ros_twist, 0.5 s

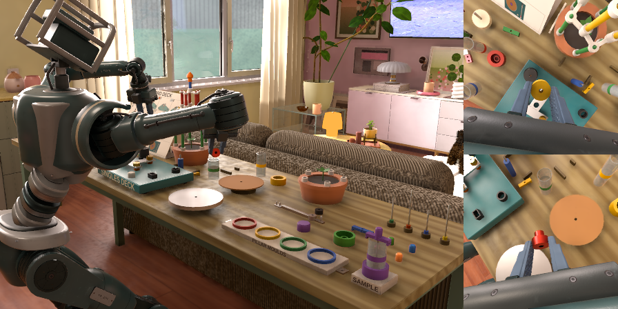R 470 -152 165, 22 44 -87, 89 -46 0, 27. L 481 274 212, 24 9 -97, 35 -94 0, 31. Base. Camera -535 -1292 562, 66 70 -26, 73 -69 0

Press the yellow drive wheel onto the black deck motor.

right_twist: {linear: {x: 0.000, y: 0.000, z: 0.000}, angular: {x: 0.00, y: 0.00, z: 0.00}}
right_gripper: {position: 0.019}
left_twist: {linear: {x: 0.000, y: 0.000, z: 0.000}, angular: {x: 0.00, y: 0.00, z: 0.00}}
left_gripper: {position: 0.022}
cmd_vel: {linear: {x: -0.006, y: 0.032}, angular: {z: 0.000}}
